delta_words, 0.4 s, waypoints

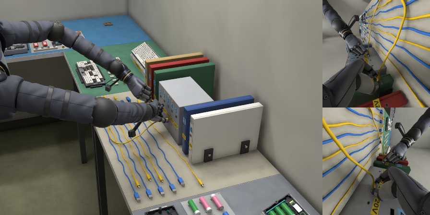R 23 916 1478, 72 60 36, -45 0 90, 0, tips 18 38 124, 16 61 127, 7 45 62, -10 43 56, -22 42 51. L -38 918 1641, 76 63 18, -22 0 97, 1, tips 19 -37 124, 16 -60 126, 6 -45 63, -10 -43 56, -22 -42 51. Base. Camera 983, 0 50 86, 100 -1 0

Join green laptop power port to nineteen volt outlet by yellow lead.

R left 13 up 14 near 7 cw 1 open 6t498494500i499502499m500497506r500498505l500499504 L left 14 up 14 near 3 ccw 1 open 5t499504500i500496499m500500501r500500500l500500500
